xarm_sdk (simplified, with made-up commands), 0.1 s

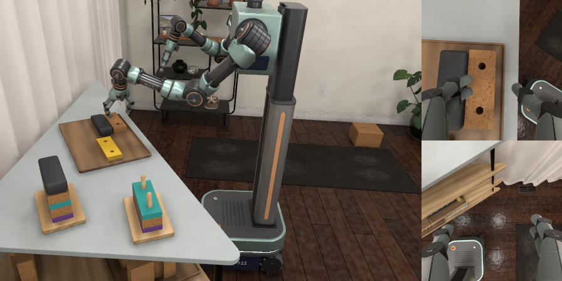R 469 -338 968, 34 0 -94, 1 -100 0, 126, tips 0 -75 146, 12 74 147, -12 74 147. L 624 74 873, 18 -31 -93, -87 -50 0, 66, tips 0 43 145, 12 -41 146, -12 -41 147. Base. Camera 251 1523 1546, -3 -87 -48, -100 0 5
right.set_servo_cartesian([468.9, -338.5, 967.9, 179.9, -20.1, 0.3])
right.set_gripper_position(850)
right.move_thumb(0.0, -74.9, 145.6)
right.move_index(11.5, 73.7, 146.7)
right.move_middle(-11.5, 73.7, 146.7)
left.set_servo_cartesian([624.3, 74.1, 872.8, 180.0, -21.2, -60.3])
left.set_gripper_position(445)
left.move_thumb(0.0, 42.5, 145.2)
left.move_index(11.5, -40.8, 146.5)
left.move_middle(-11.5, -40.5, 146.6)
base.move(0.0, 0.0, 0.0)

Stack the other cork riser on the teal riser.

right.set_servo_cartesian([468.9, -338.3, 968.0, 179.9, -20.1, 0.3])
right.move_index(11.5, 73.6, 146.8)
right.move_middle(-11.5, 73.6, 146.8)
left.set_servo_cartesian([626.8, 75.1, 863.3, 180.0, -21.1, -60.3])
left.set_gripper_position(446)
left.move_thumb(0.0, 42.6, 145.5)
left.move_index(11.5, -41.3, 146.5)
left.move_middle(-11.5, -40.8, 146.6)
base.move(0.1, -0.1, 0.0)
